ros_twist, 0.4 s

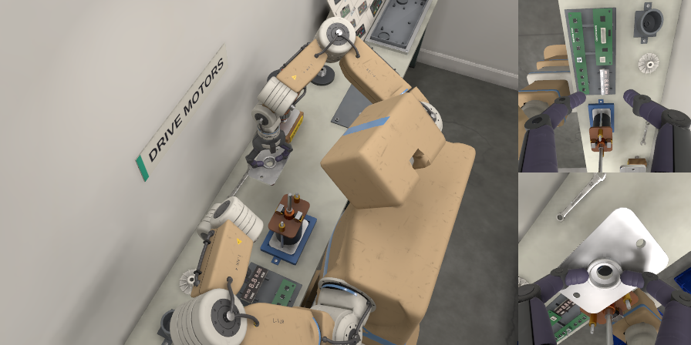R 381 -164 215, 1 0 -100, -72 -69 0, 34, tips 0 -26 130, 0 25 130. L 296 218 316, 0 0 -100, 100 1 0, 46, tips 0 31 146, 0 -31 146. Base. Camera 4 563 1388, 28 -49 -83, -89 -45 -4

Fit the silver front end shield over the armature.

right_twist: {linear: {x: -0.135, y: 0.118, z: 0.140}, angular: {x: 0.00, y: 0.00, z: 0.00}}
right_gripper: {position: 0.020}
right_thumb: {thumb_x: 0.000, thumb_y: 0.000, thumb_z: 0.000}
right_index: {index_x: 0.000, index_y: 0.000, index_z: 0.000}
left_twist: {linear: {x: 0.000, y: 0.001, z: 0.000}, angular: {x: 0.00, y: 0.00, z: 0.00}}
left_gripper: {position: 0.046}
left_thumb: {thumb_x: 0.000, thumb_y: 0.000, thumb_z: 0.000}
left_index: {index_x: 0.000, index_y: 0.000, index_z: 0.000}
cmd_vel: {linear: {x: 0.000, y: 0.000}, angular: {z: 0.000}}
